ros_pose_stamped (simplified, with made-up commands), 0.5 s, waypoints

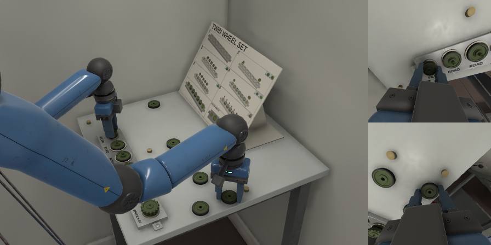R 573 -124 815, 0 0 -100, 71 -71 0, 45. L 397 298 838, 1 0 -100, -58 -82 0, 32. Base. Camera 131 -712 1596, 38 71 -59, 87 -49 -4
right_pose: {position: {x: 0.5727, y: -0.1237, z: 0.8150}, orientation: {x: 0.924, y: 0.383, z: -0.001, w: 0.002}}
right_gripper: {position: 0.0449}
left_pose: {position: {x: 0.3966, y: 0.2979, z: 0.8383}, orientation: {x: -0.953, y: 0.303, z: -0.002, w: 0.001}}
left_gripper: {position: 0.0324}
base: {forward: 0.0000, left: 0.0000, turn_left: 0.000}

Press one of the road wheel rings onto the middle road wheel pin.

right_pose: {position: {x: 0.5739, y: -0.1233, z: 0.8139}, orientation: {x: 0.924, y: 0.383, z: -0.001, w: 0.002}}
right_gripper: {position: 0.0352}
left_pose: {position: {x: 0.3971, y: 0.2981, z: 0.8367}, orientation: {x: -0.953, y: 0.303, z: 0.000, w: -0.001}}
left_gripper: {position: 0.0434}
